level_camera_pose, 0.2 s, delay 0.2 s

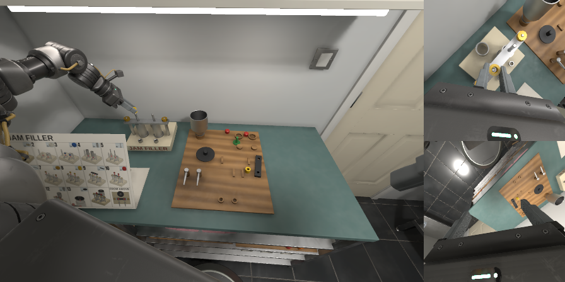R 249 156 55, -10 98 16, -83 -18 53, 110. L -363 434 620, 44 87 24, 48 0 -88, 23. Base. Head 21 46. Camera 644, 0 72 69, 100 0 0
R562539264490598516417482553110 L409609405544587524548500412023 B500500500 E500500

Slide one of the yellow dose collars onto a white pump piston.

L409617405544586525548500412014 E499500
